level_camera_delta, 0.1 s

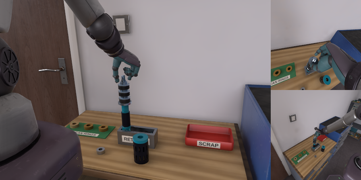R -51 190 767, -19 93 32, 85 0 53, 21, tips 15 21 125, 16 72 126, 6 43 74, -10 40 66, -21 39 60. Base. Camera 466, -1 30 95, 100 5 0

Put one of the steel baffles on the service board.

R499509499500500500500i500500500m500500500r500500500l501500500 B500500500
